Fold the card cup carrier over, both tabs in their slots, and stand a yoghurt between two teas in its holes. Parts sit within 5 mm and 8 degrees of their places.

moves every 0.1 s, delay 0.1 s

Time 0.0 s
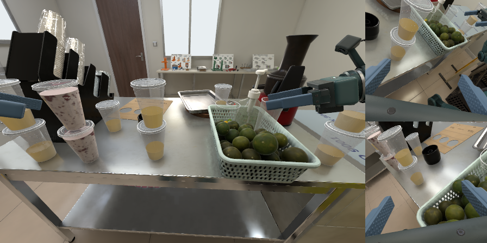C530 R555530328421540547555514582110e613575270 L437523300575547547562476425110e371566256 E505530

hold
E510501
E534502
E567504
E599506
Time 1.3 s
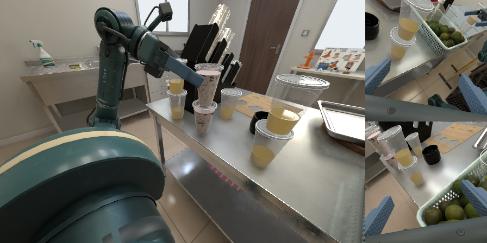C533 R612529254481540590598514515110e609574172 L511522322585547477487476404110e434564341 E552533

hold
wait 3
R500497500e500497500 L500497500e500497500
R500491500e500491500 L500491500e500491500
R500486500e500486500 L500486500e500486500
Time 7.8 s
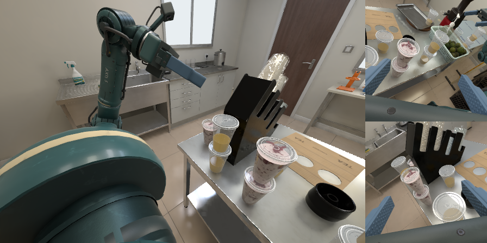C533 R612529254481540590598514515110e609574170 L511522322585547476486476404110e436564340 E552533

B501536508
B502536508
B502536508
B502537508
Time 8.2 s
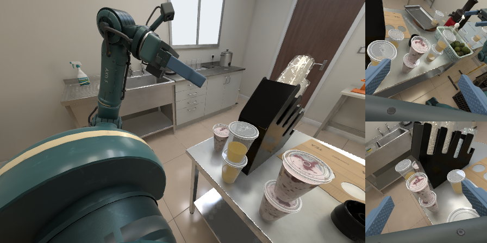C533 R612529254481540590598514515110e610574170 L511522322585547476486476404110e436564340 E552533

B501538508
B501539508
B502539508
B502539509
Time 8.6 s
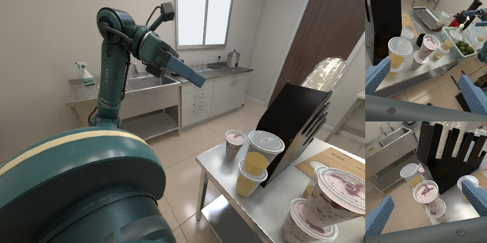C533 R612529254481540590598514515110e610574170 L511522322585547476486476404110e437564340 E552533

B501539509
B501540509
B502540508
B502540508
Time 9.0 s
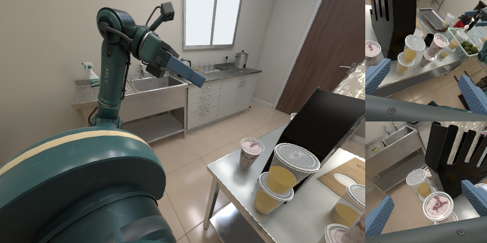C533 R612529254481540590598514515110e610574170 L511522322585547476486476404110e437564340 E552533

B502540509
B502540509
B501540509
B501541509
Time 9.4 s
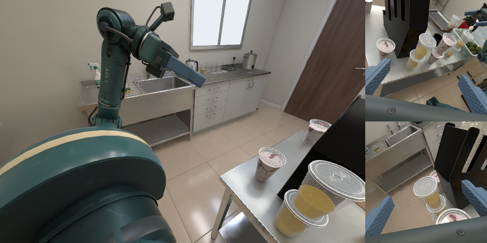C533 R612529254481540590598514515110e608574172 L511522322585547476486476404110e435564341 E552533

B502541509
B502540508
B502540508
B502540509
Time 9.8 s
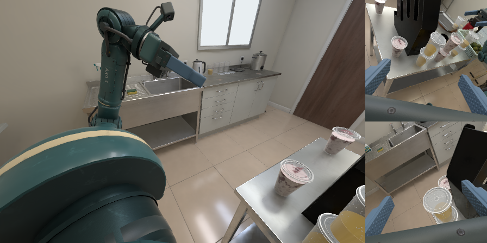C533 R612529254481540590598514515110e610574170 L511522322585547476486476404110e436564340 E552533

B501539509
B501539508
B502539508
B502539508
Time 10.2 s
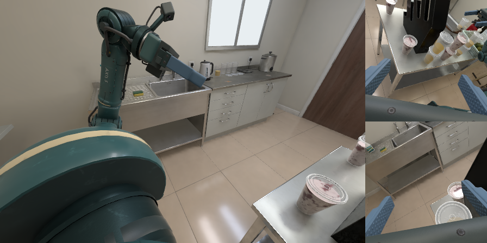C533 R612529254481540590598514515110e610574170 L511522322585547476486476404110e437564340 E552533

B501538508
B501538508
B502537509
B502536508
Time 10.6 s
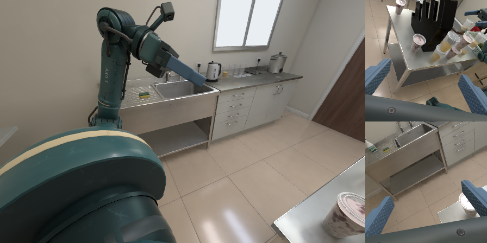C533 R612529254481540590598514515110e609574172 L511522322585547476486476404110e435564342 E552533

B502536508
B501536508
B501535507
B501533507
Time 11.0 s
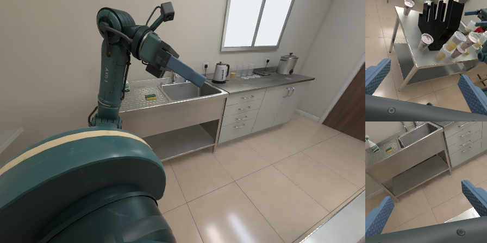C533 R612529254481540590598514515110e609574172 L511522322585547476486476404110e435564341 E552533

B502533507
B502532507
B501531507
B501530507
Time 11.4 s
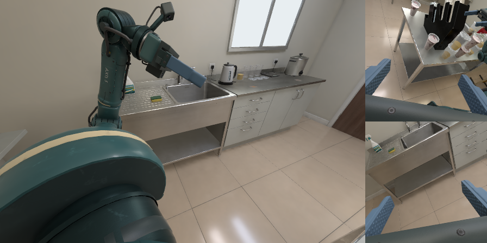C533 R612529254481540590598514515110e609574170 L511522322585547476486476404110e436564340 E552533

B501530506
B501529506
B501528506
B501527506
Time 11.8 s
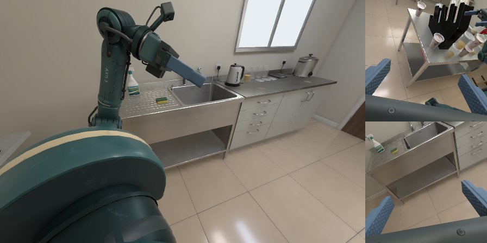C533 R612529254481540590598514515110e609574172 L511522322585547476486476404110e435564341 E552533

B501525505
B502524505
B502523505
B501522505
